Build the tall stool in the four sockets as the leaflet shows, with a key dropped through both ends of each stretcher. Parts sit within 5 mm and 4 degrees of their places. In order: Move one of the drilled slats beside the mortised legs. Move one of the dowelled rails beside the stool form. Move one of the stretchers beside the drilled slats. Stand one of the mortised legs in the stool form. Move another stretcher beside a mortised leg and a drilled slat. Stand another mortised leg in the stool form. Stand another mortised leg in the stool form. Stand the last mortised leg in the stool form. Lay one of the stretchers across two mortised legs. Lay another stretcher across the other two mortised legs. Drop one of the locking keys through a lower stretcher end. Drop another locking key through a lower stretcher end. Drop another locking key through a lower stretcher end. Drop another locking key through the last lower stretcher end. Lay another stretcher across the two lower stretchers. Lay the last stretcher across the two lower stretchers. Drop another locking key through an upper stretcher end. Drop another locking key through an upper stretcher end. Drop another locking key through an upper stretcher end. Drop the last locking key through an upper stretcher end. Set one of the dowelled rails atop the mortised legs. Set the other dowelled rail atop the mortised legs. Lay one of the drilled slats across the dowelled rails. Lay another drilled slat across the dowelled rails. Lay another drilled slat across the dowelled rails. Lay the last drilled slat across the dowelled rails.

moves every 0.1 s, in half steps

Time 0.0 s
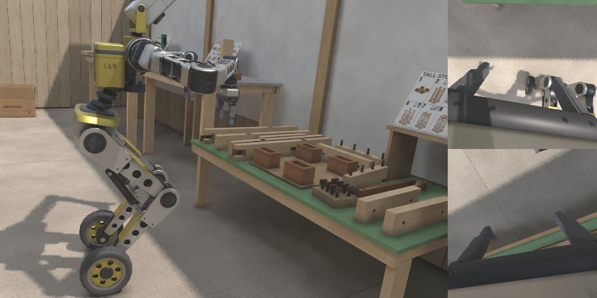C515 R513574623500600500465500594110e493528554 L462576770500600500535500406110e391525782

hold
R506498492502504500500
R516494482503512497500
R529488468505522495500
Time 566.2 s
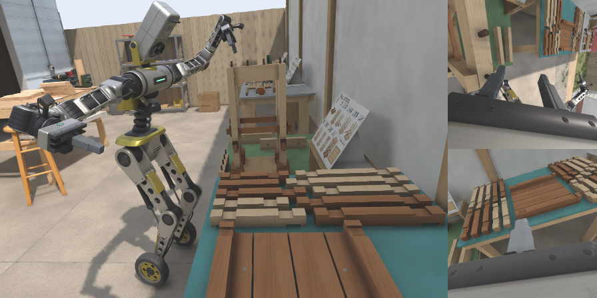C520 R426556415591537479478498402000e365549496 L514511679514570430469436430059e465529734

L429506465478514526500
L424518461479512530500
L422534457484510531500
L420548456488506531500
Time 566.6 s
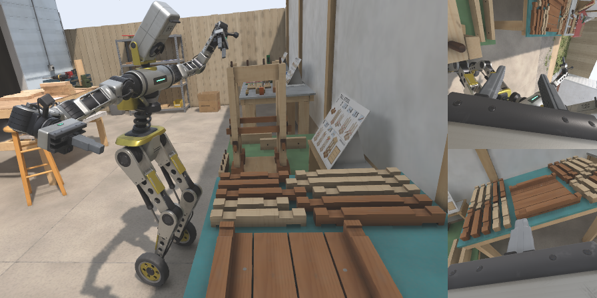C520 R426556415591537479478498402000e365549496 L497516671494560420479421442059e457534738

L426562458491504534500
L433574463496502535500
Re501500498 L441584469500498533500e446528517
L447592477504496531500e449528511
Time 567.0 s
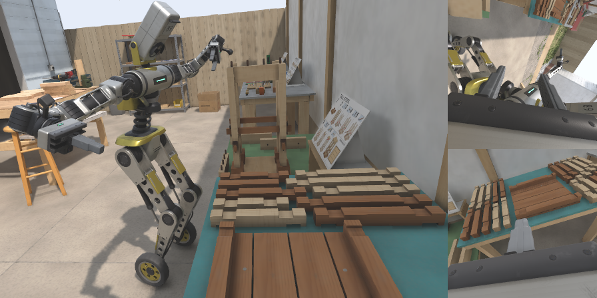C520 R426556415591537479478499402000e365549496 L485530664482555419496417444059e445540743

L457596484507494531500
L463600492509492530500
L470602499512490527500
L477604507513490525500
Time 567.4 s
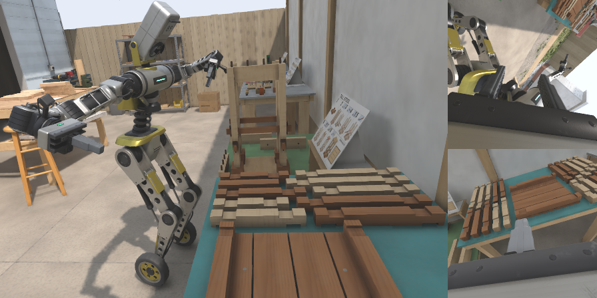C520 R426556415591537479478498402000e365549496 L476551661474555421518422440059e434543744

L483604512513488525500
L489604517516486525500
L493604522517484524500e483496499
L496604528518484522500
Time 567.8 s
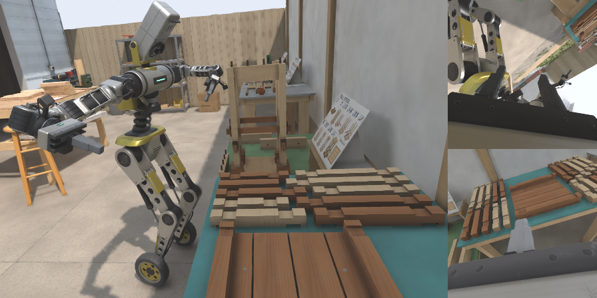C520 R426556415591537479478499402000e365549496 L473577665471558424540436435059e428541745

L501602531518482519500
L504600534518482519500
L506600535519480518500
L508600539521480516500
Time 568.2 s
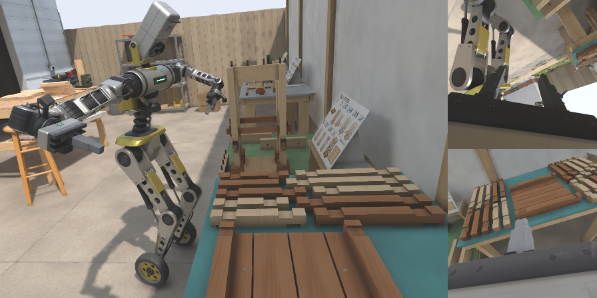C520 R426556415591537479478499402000e365549496 L474599673473564428558452434059e429539745

L511600541521478516500e524498501
Re502504501 L512598543521476516500e530504498
L514598544522476514500e534502496
L516596545521476512500e539502492
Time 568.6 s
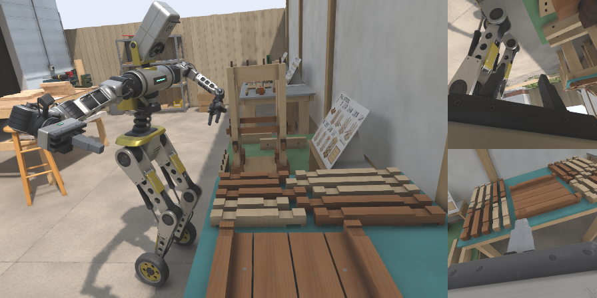C520 R426556415591537479478498402000e365549496 L477620682476572434573469440059e436539744

L516598545521474512500
L517594546523474510500
L519592548523472510500e558504487
L519590548522472507500e561508484
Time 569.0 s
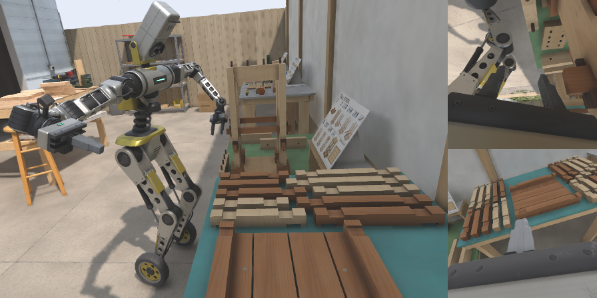C520 R426556415591537479478498402000e365549496 L480640692483580442586484452059e447540742

L517590546522472507500e559516480
L517588546522472507500e554524476
L520584546522472504500e545532474
L518582545522472504500e538538477
